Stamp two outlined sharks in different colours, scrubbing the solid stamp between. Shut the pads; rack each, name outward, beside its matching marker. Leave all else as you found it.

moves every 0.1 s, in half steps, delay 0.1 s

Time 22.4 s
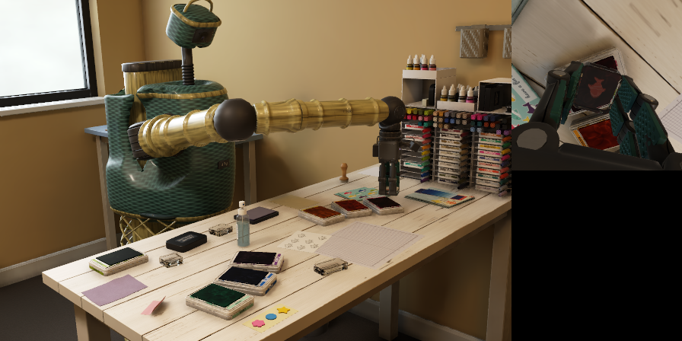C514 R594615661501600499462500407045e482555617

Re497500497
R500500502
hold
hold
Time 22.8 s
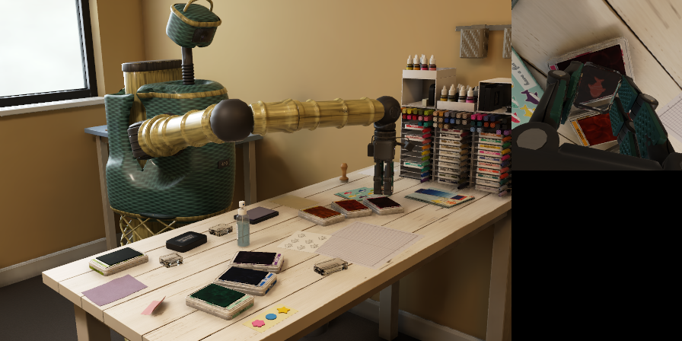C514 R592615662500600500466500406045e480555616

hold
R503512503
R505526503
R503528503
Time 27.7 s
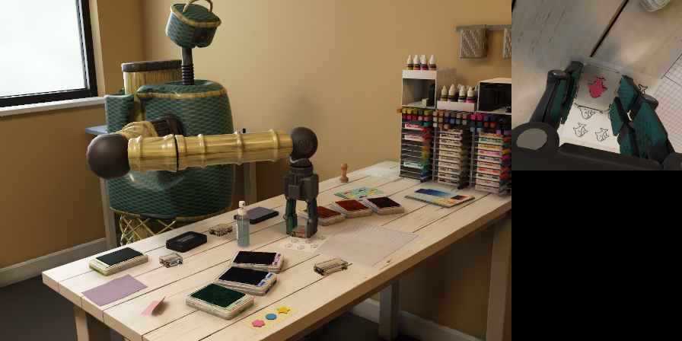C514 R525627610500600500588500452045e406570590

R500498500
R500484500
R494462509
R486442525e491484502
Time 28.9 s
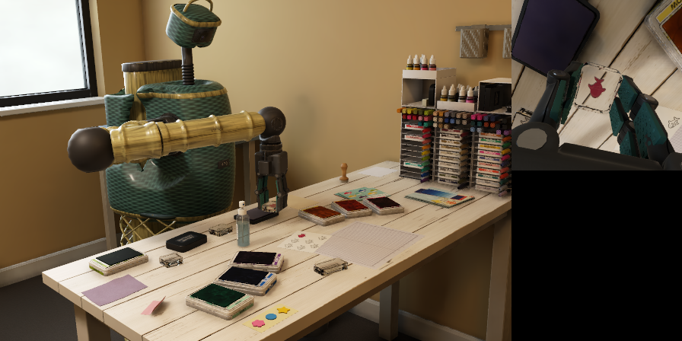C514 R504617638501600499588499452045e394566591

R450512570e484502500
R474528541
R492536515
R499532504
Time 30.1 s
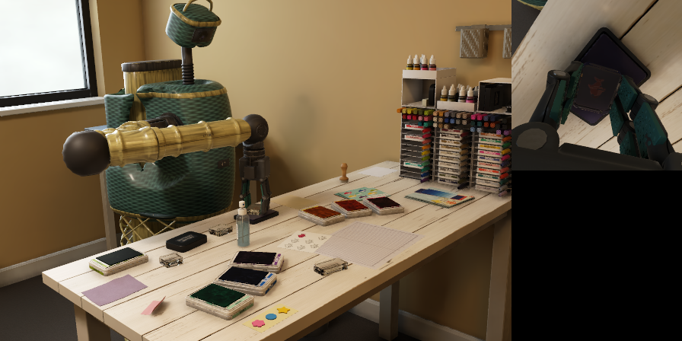C514 R495624654500600500598500479045e392569591

R500502500500502500500
R495504495500556500500
R492502492500590500500e485500503
R490502489500602502500e484504500
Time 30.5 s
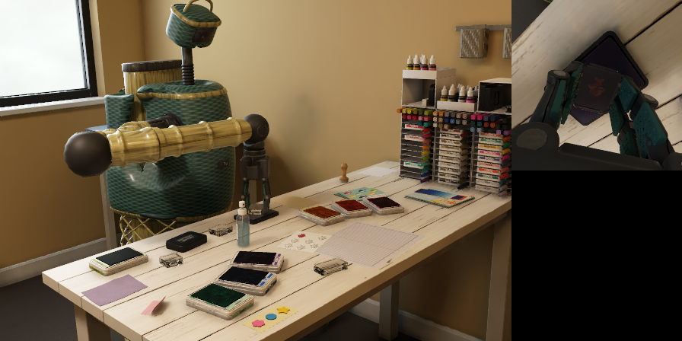C514 R495624653500600500597499474045e392568591

R492502490500594502500
R493502494500572500500
R498502500500512500500
R505502505500452500500e509506498
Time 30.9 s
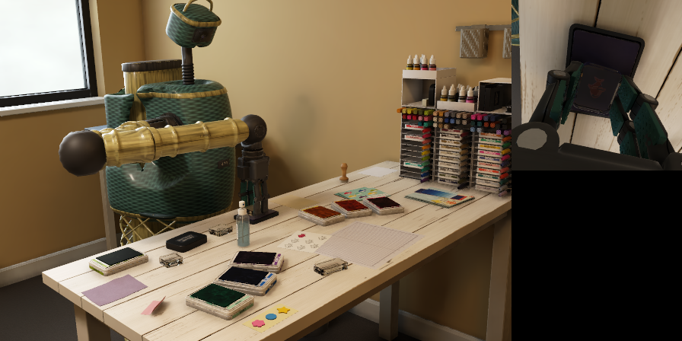C514 R493624652501600500561500421045e388568591

R510504509500414500500
R512502511500400500500e519506496
R510502511502404500500e517510496
R508502508502424500500
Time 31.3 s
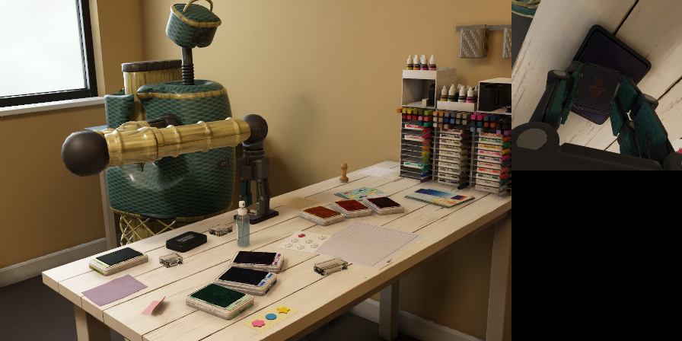C514 R494624653500600500595500470045e392569591

R501502502500486500500
R495504497500552500500
R492504492500590500500e481502502
R490502489500602502500e485500503
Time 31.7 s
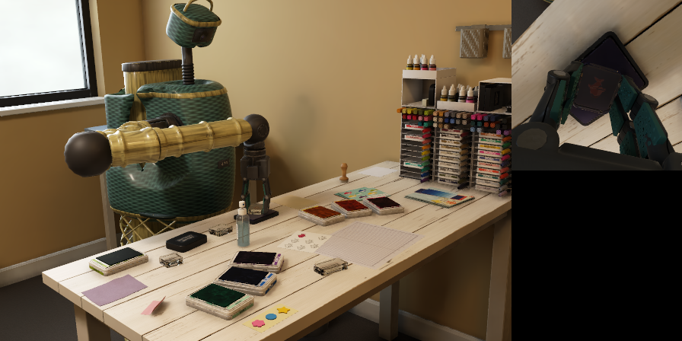C514 R494624653500600500594500466045e391569591

R490502489500594502500e485500503
R494502492500572502500
R499504498500518500500
R505504503500466500500
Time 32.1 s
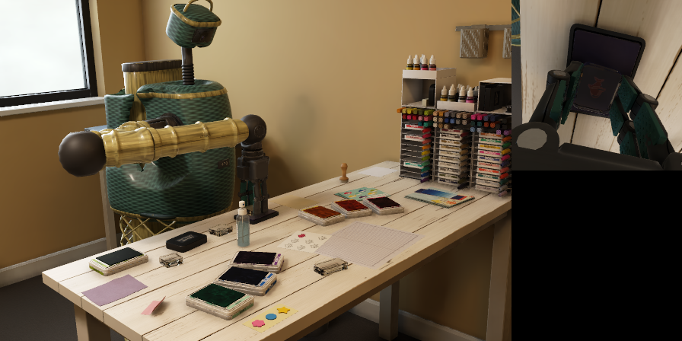C514 R493624652500600500560500420045e388568591

R506502508500438500500e513502499
R506502508500436500500e511510497
R505502505500460500500e509504498
hold
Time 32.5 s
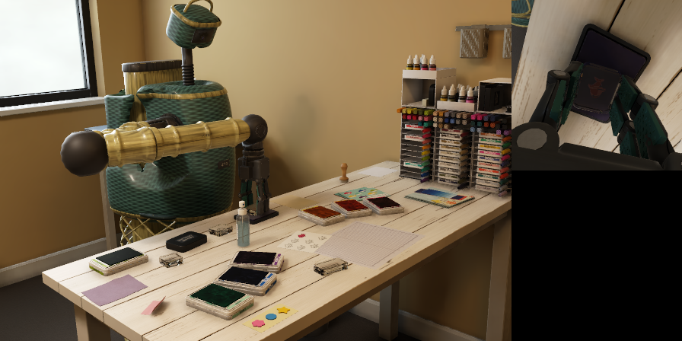C514 R494624653500600500584500447045e390569591

hold
R500504500
R500498500
R504476499
R515454497
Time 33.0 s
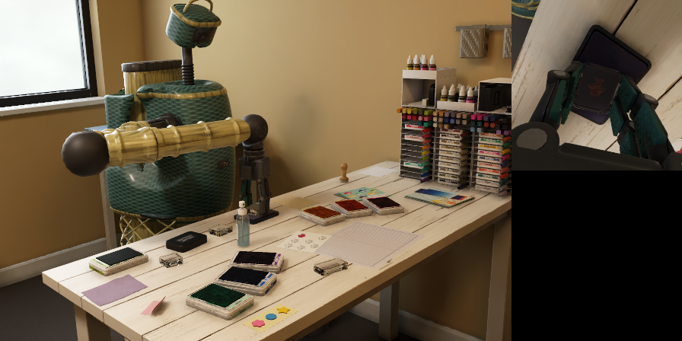C514 R494624653500600500588500452045e391568591

R547458493e544480498
R581476487e577486496
R599494481e591488498
R601496481e590488501
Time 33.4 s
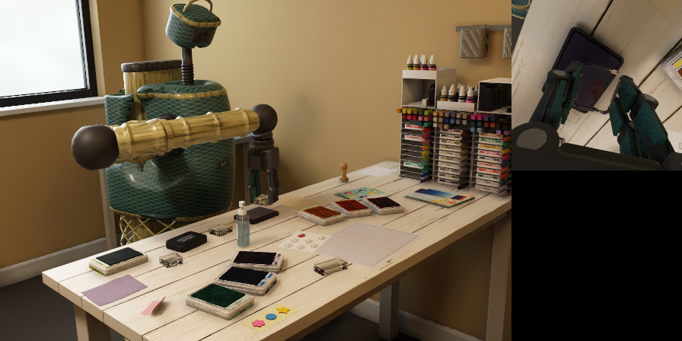C514 R503617651500600500588501452045e400564591

R601494483e586494502
R601496483e585494506
R601498481e583496508
R595498482
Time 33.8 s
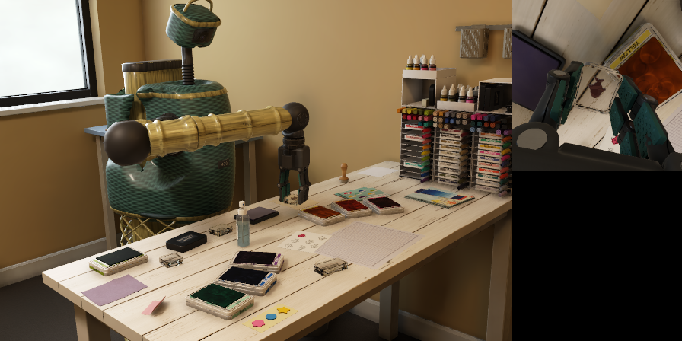C514 R528616647499600501588501452045e423562592

R575496487
R549498491
R524498496
R509498498
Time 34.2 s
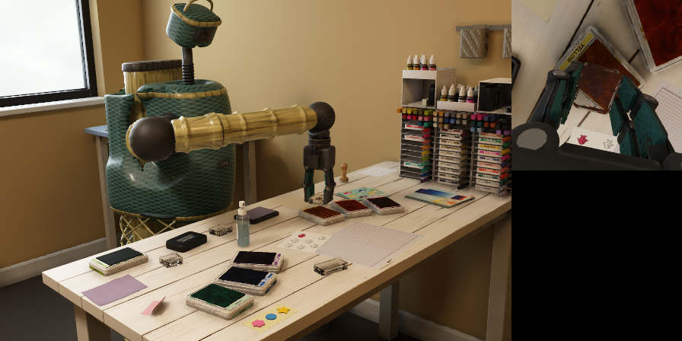C514 R541615645499600500588501452045e432561594

hold
hold
R500514500e500512498
R502528500e502516499
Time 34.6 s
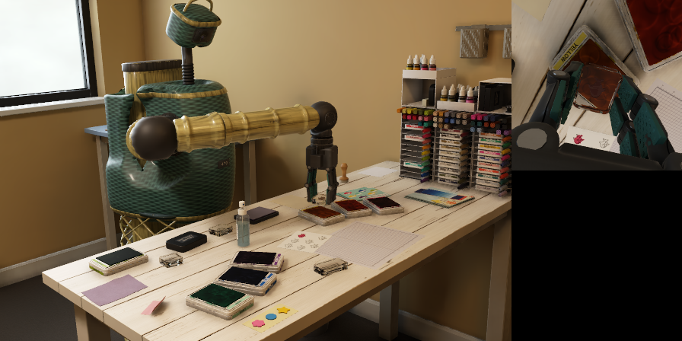C514 R542615644500600500588500452045e433561594

R502530500e502514499
R500520500e500512498
R500514500
R500514500
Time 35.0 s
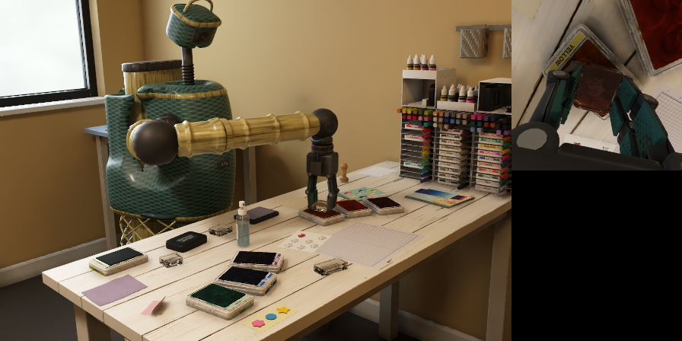C514 R543621644500600500588500452045e433564594

R500508500
hold
hold
R497478495500500500500
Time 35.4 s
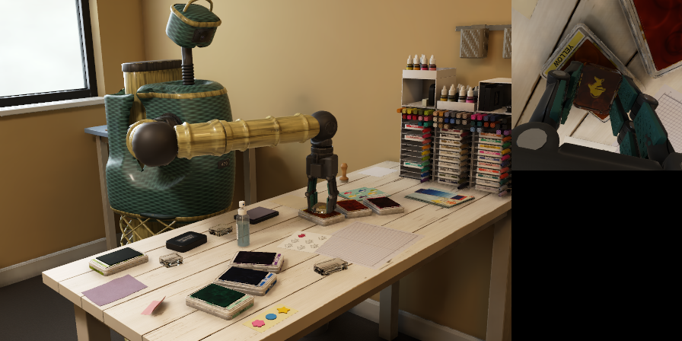C514 R543622644500600500588500452045e433564594

R491454485
R476456457e460492494
R458480426e435508488
R449498407e421514487
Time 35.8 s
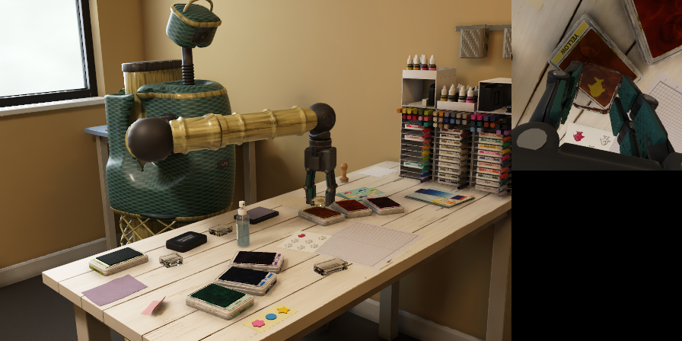C514 R539615638500600500588499452045e425563592

R447498407e422514489
R450498412e430514493
R450498408e429512495
R449500405e433510498
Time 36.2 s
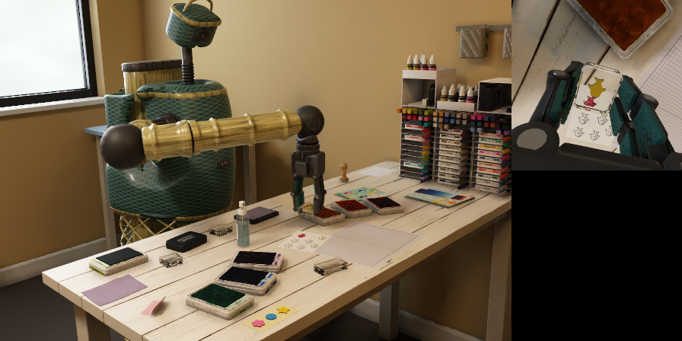C514 R529615620500600500588500452045e413565591

R448500409e434508500
R450502412e440510502
R454506417e448512502
R470522445
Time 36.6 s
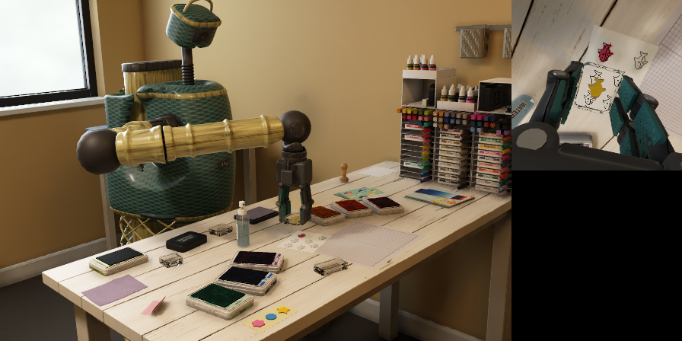C514 R518615600500600500588500452045e398567590

R489534479
R499524498
hold
hold
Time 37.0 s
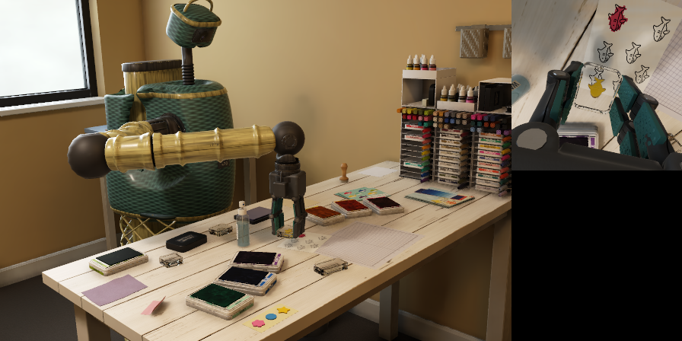C514 R514620592500600500588500452045e394570590

hold
R501500502
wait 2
R501498502
hold
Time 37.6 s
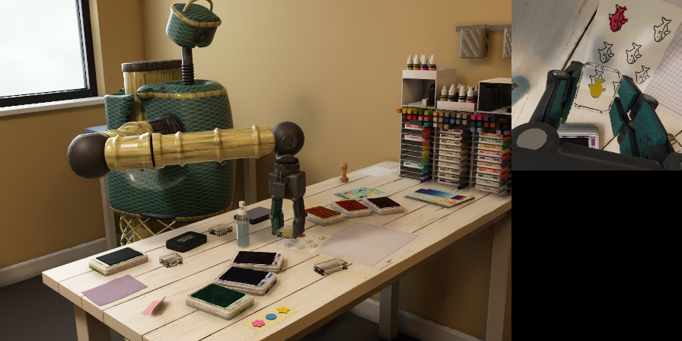C514 R514620592500600500588500452045e394570590

hold
hold
R501514502
R501528502
R500532500
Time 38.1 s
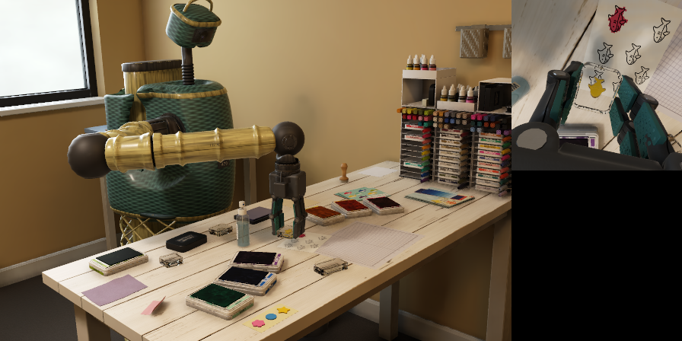C514 R515621593500600500588500452045e394570590

R500524500
R500516502
R500512502
R500508500e496512499
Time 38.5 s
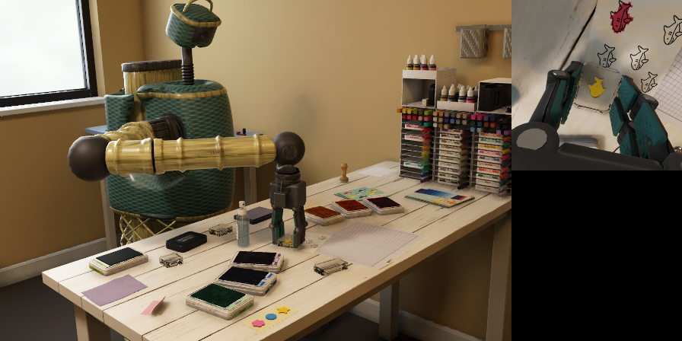C514 R515627593500600500588500452045e394571590

Re502512499
hold
hold
R500492500
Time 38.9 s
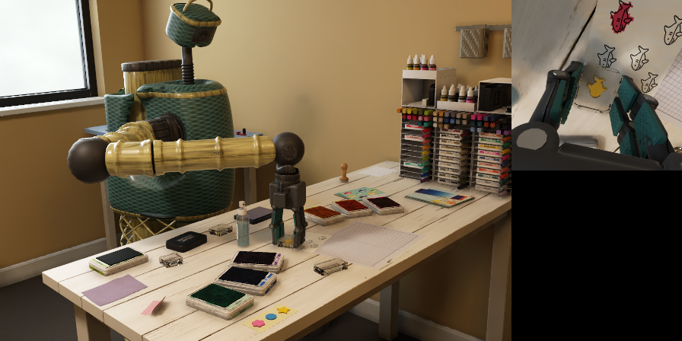C514 R515627593500600500588500452045e394572590

R499476504
R496452517
R489440536
R480458567e483486504
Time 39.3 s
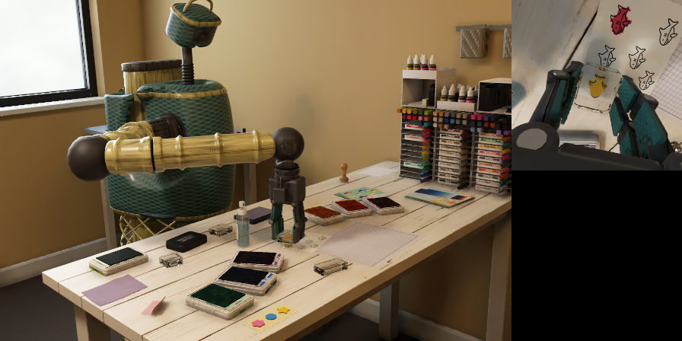C514 R514622594500600500588500452045e394570590

R471484594e479496503
R467498603e481504502
R464498604
R464500606
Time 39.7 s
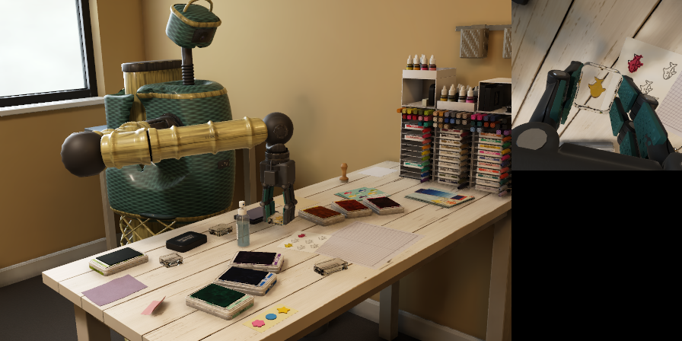C514 R507617614501600499588499452045e389568591

R464498606
R466500605e500500500
R466500605
R467502603
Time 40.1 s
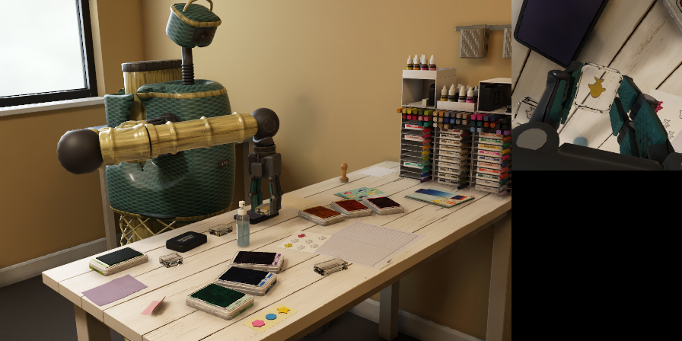C514 R501617634501600499588499452045e388567591

R469504595
R480520563e511506497
R491536529
R498538508
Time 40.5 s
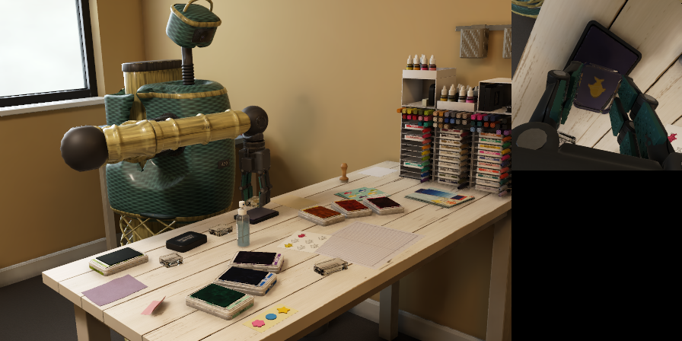C514 R494619652501600499588499452045e390566591

R500524502
R501512502
hold
R500504500
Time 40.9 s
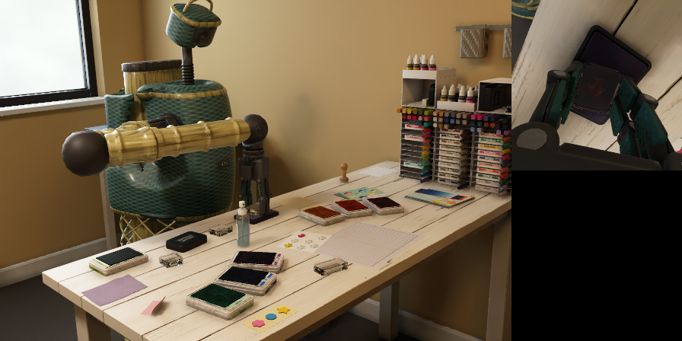C514 R494624653500600500588499452045e391568591

hold
R500504500500494500500
R503504503500468500500
R507504506502440500500e511506498
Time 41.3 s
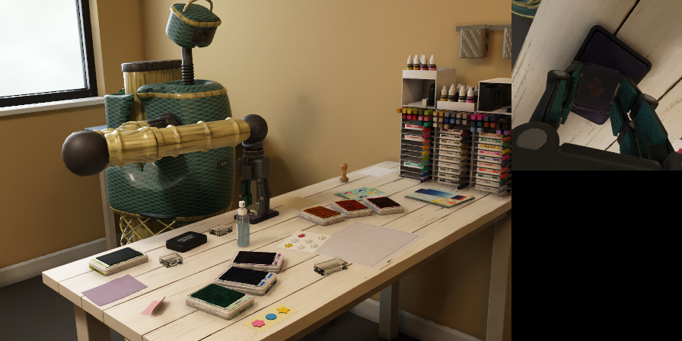C514 R494624653501600499590499456045e391568591

R508504508502432500500e513510497
R507504506500448500500
R502504500500502500500
R495504495500558500500
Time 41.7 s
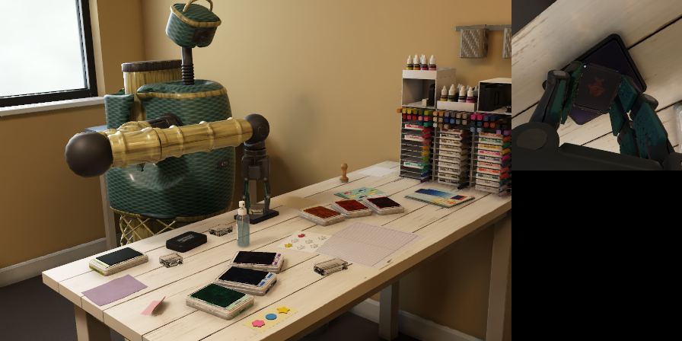C514 R495624654500600500599500488045e393569591

R490504491500590500500e483504502
R490504489500600502500e485506501
R492504490500594502500e487502501
R494504492500572502500
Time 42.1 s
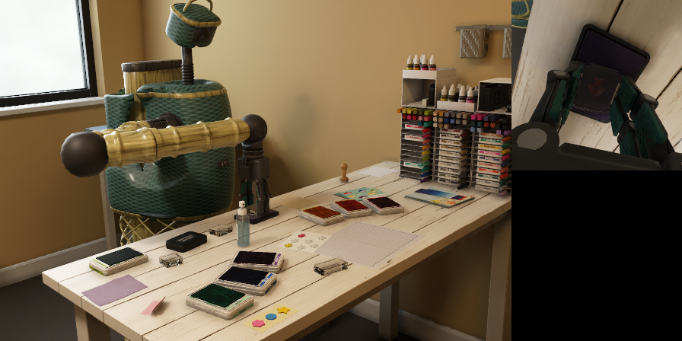C514 R493624652501600500570499428045e389569591

R498504500500512500500
R503504505500452500500
R508504510500414500500e513506497
R512504511502400500500e517510496
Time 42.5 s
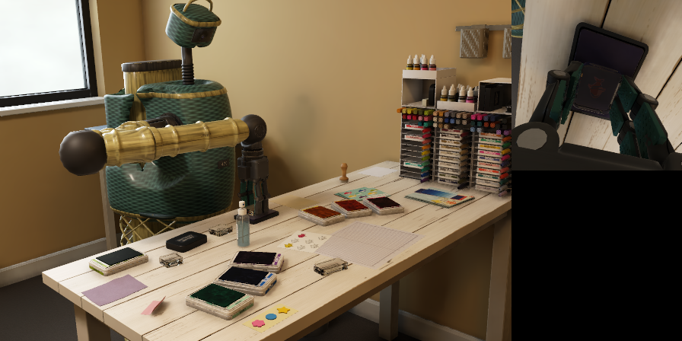C514 R493624652500600499578499437045e389568591

R510504511502404500500e515510496
R508504508500424500500
R503504503500486500500
R497504497500552500500
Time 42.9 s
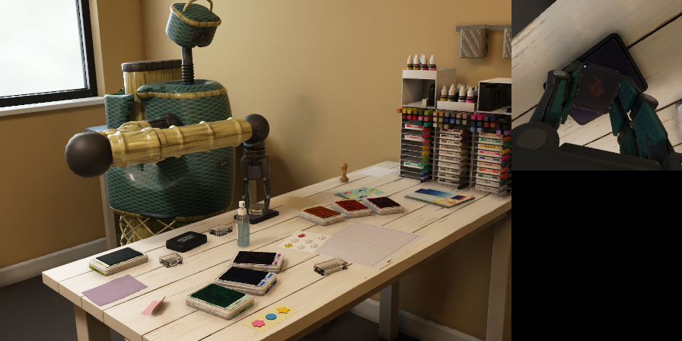C514 R495624654500600500599500487045e393569591

R492504492500590500500e483500502
R490504489500600502500e484506500
R490504489500594502500
R494504492500572502500
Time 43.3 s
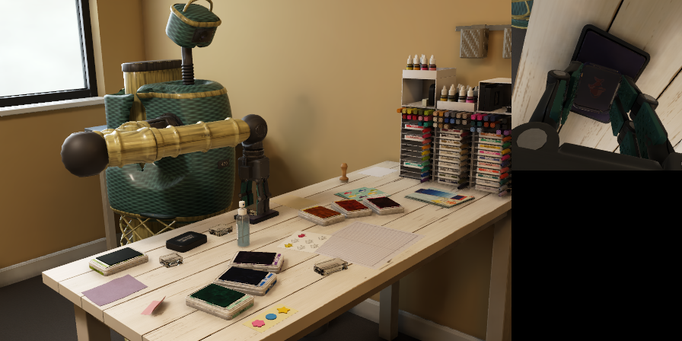C514 R494624652500600500575500434045e390569591

R499504498500518500500
R503504503500466500500
R507504506500438500500e513506499
R506504508500436500500e509512496
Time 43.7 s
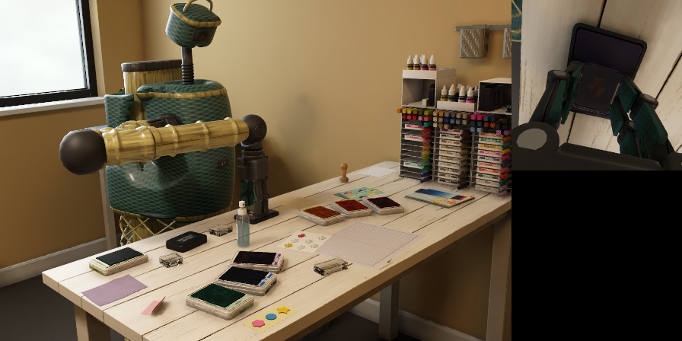C514 R494624652500600499578499437045e390568591

R503504505502460500500e506506499
R501504502
hold
hold
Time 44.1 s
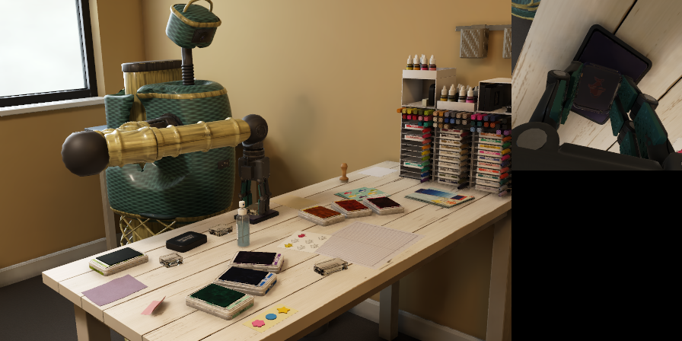C514 R494624653500600500587500451045e391568591

R508476500
R519452498500502500500
R537458499500514500500e535482498
R556482497500526500500
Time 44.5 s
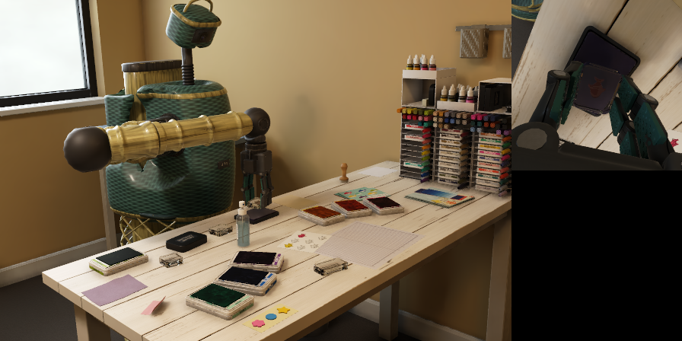C514 R497618653500600500586500450045e392566591

R575498496500534502500
R585498496498538500500
R589498497498540500500e582488501
R590500495499540498500e580496503
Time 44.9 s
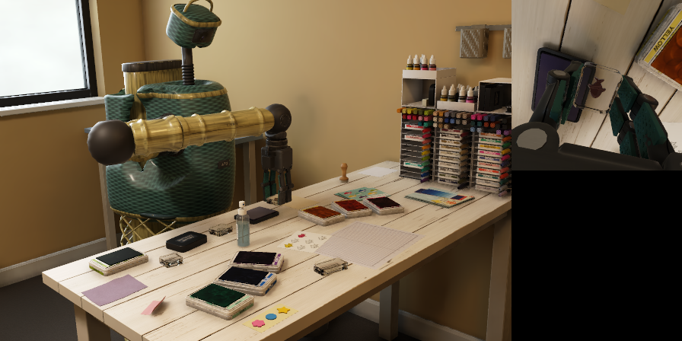C514 R515617652499600500568501427045e411561591

R588502495499538498500
R590500495498538500500
R590498495498538500500e577490513
R590500495499538498500e575496514
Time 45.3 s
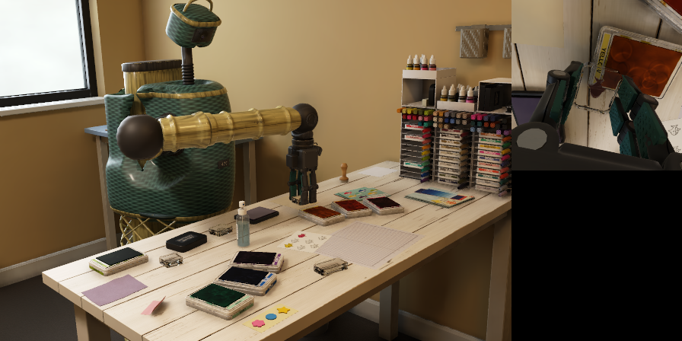C514 R534617651499600500545500410045e429559594

R588500495499538498500e574492518
R590498495499540498500e573490520
R592500496499540498500e575492522
R590500495500538498500e572494524
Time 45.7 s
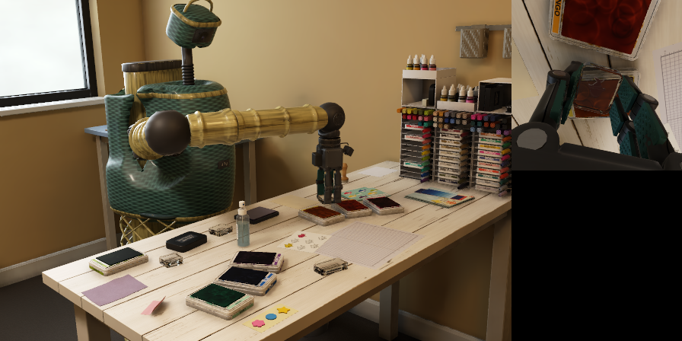C514 R553617650500600500517500401045e445558598

R590500493500538500500e572498526
R590500495498538500500e573494530
R590502495499538498500e571494532
R590500495499540498500e570498534
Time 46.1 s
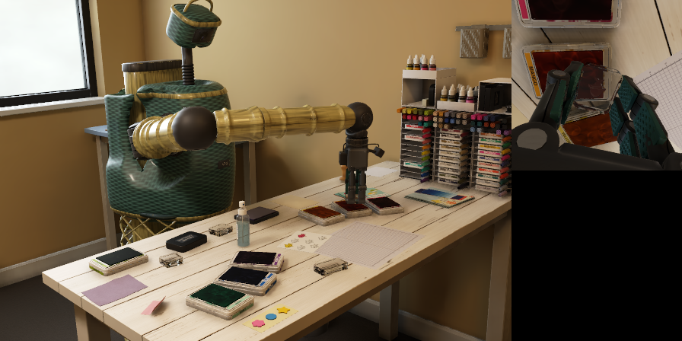C514 R572617649499600500489500401045e461557604

R588500495499540498500e572500536
R590500495498538500500e571500540
R590498493498538500500e572500544
R588500493497540497500e571502546
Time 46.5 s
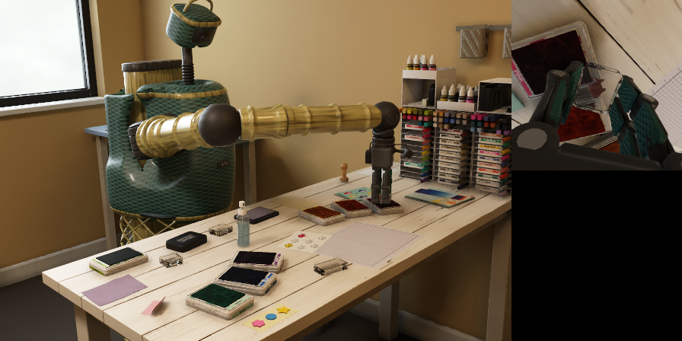C514 R589617648499600501464500407045e473557611

R588500495497540497500e571506548
R590498495499538498500
R592498496499538498500
R588500495499538498500
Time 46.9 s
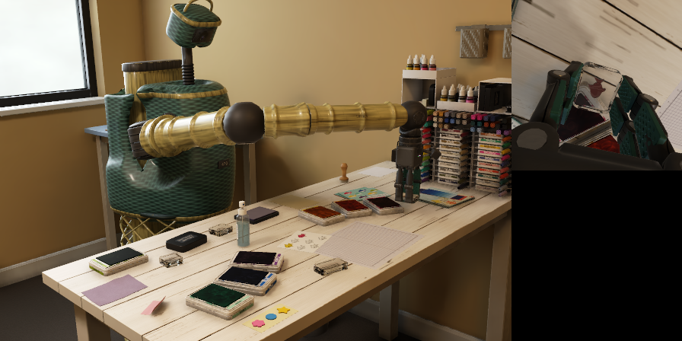C514 R610617647499600501436500423045e492558625

R580502495499538498500e567514562
R567506496498534500500e558520557
R546526497498522500500e538526538
R527546498
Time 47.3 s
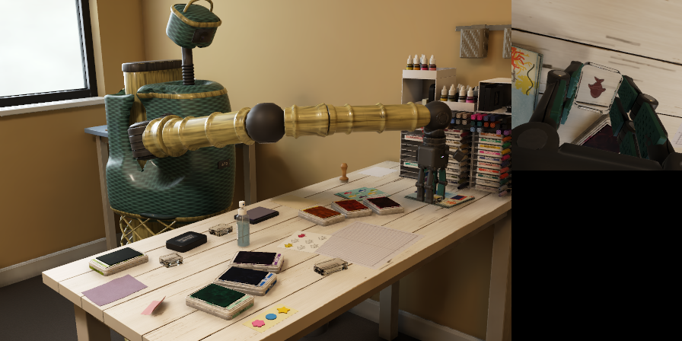C514 R624618646499600501421500439045e503561636

R511548497
R502532499
R500514500
R500508500499500498517
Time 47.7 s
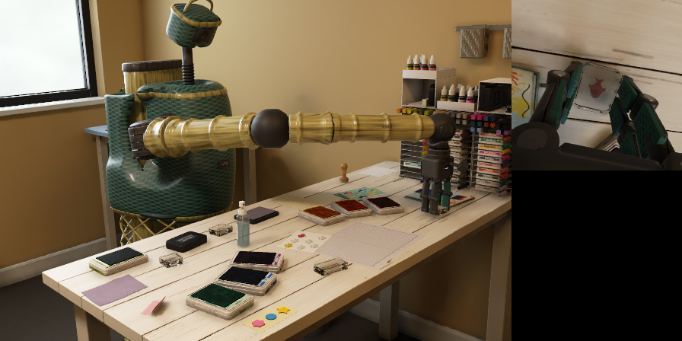C514 R626627646499600500420500440045e506565638

R500504500
R498500500500500500500
hold
hold
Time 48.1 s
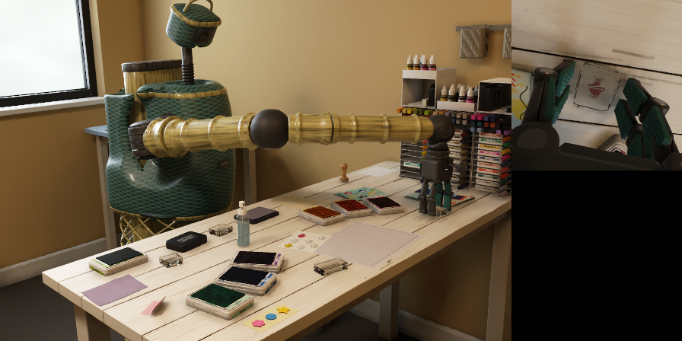C514 R626627646500600500420500440062e506565638

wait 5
R498500500
hold
hold
hold
